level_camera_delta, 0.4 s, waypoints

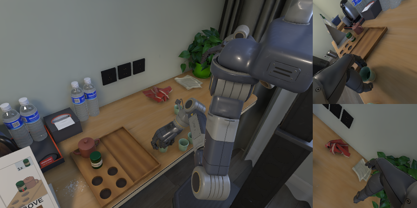R 342 489 1035, 0 100 0, -72 0 69, 96, tips 15 -12 123, 21 106 124, 4 106 125, -13 107 122, -28 104 102. L 63 684 588, 0 100 0, 96 0 28, 55, tips 16 -11 125, 23 -83 126, 6 -81 125, -10 -40 66, -21 -39 60. Base. Camera 1472, 3 61 79, 100 -4 0

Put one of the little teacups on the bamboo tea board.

R500500500500500500500 L500500500500501500487t499494500i500508500m500508500r500500500l500500500 B500500500
